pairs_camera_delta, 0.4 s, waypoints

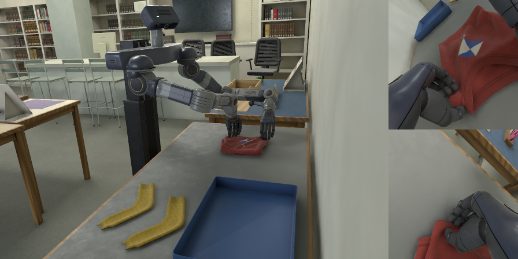R 200 33 1675, 1 98 20, 33 -19 92, 12, tips 16 36 122, 21 63 124, 4 64 124, -13 62 121, -28 65 109. L 372 38 1623, 0 98 18, 33 -17 93, 30, tips 15 -23 124, 21 -67 125, 4 -68 125, -13 -68 122, -28 -69 109. Base. Camera 599, -5 -94 -32

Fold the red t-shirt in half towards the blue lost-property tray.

R: position x=+0 y=+3 z=+0 rotation rx=-0.3 ry=+0.0 rz=+0.1 grip=-12 thumb thumb_x=+2 thumb_y=+24 thumb_z=-10 index index_x=-1 index_y=-16 index_z=-5 middle middle_x=+0 middle_y=-11 middle_z=-3 ring ring_x=+0 ring_y=-5 ring_z=+0 little little_x=+0 little_y=-4 little_z=+0 | L: position x=-1 y=+2 z=+0 rotation rx=-0.2 ry=+0.0 rz=+0.1 grip=-13 thumb thumb_x=+0 thumb_y=-7 thumb_z=+0 index index_x=+0 index_y=+6 index_z=+0 middle middle_x=+0 middle_y=+8 middle_z=+0 ring ring_x=+0 ring_y=+9 ring_z=+0 little little_x=+1 little_y=+8 little_z=+0 | base forward=+0 left=+0 turn_left=+0.0
